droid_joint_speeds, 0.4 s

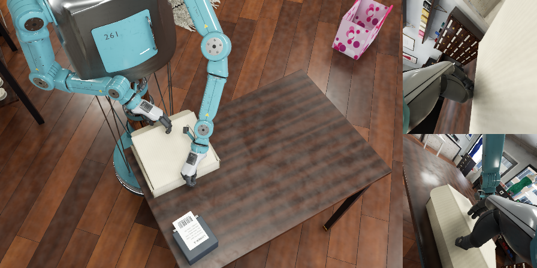R joints -11 13 -45 115 -13 -50 17, 286 4 138, 17 11 -98, 82 54 20, 65, tips 15 6 124, 21 86 125, 4 86 126. L joints 60 7 -119 47 7 -2 66, 510 22 52, 21 -1 -98, -52 84 -12, 0, tips 14 -42 123, 21 -51 125, 5 -50 124. Torso joints 500. Base. Camera 1041 -193 1334, -46 23 -86, 48 88 -2

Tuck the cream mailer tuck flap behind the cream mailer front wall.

[-0.04, 0.06, 0.02, -0.04, -0.04, 0.24, 0.04, 0.33, 0.000, 0.000, 0.000, 0.000, 0.000, 0.000, 0.000, 0.000, 0.000, 0.00, 0.00, 0.00, -0.01, 0.00, 0.00, 0.00, 1.00, 0.000, 0.000, 0.000, 0.000, 0.000, 0.000, 0.000, 0.000, 0.000, 0.000, 0.000, 0.000, 0.000]
